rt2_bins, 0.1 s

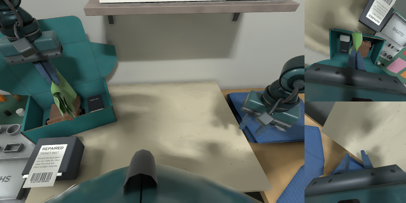R 335 -320 104, 0 0 -100, 59 81 0, 34. L 448 256 231, 0 0 -100, -28 96 0, 3. Base. Head -3 48. Camera 108 -4 499, 67 -4 -74, -5 -100 0

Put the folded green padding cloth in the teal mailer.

0 128 128 128 128 128 128 176 133 141 128 129 128 130 248 128 128 128 128 128
